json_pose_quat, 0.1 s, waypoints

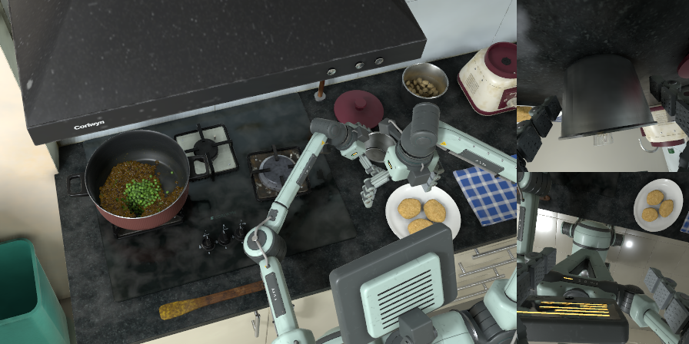R 331 -41 409, 0 0 -100, 0 -100 0, 116. L 642 -205 21, -8 -70 -71, 99 -11 0, 116. Camera -206 439 1573, 49 -17 -86, -29 -96 2
{"right": {"position": [0.331, -0.041, 0.409], "rotation": [0.000, -1.000, 0.000, 0.000], "gripper": 0.116}, "left": {"position": [0.642, -0.205, 0.021], "rotation": [0.255, 0.688, 0.616, -0.286], "gripper": 0.116}}

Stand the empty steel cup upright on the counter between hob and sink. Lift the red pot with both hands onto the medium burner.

{"left": {"position": [0.641, -0.173, 0.061], "rotation": [0.255, 0.688, 0.617, -0.285], "gripper": 0.115}}
